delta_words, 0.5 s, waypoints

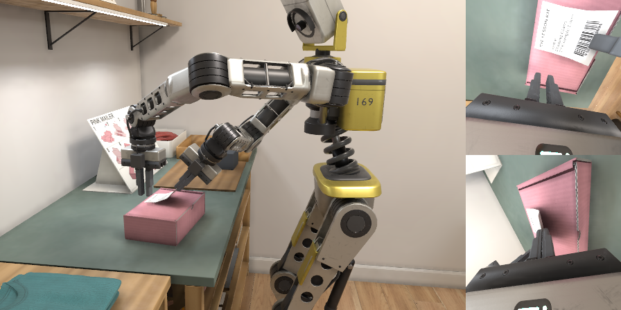R -150 379 1114, -65 74 18, 72 67 -19, 0. L -238 374 1053, 0 100 0, 97 0 -26, 13. Base. Camera 499, 0 25 97, 100 -1 0

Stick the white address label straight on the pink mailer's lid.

R right 4 down 14 near 1 tipaway 0 L right 9 down 8 away 49 tipaway 0 B500500500
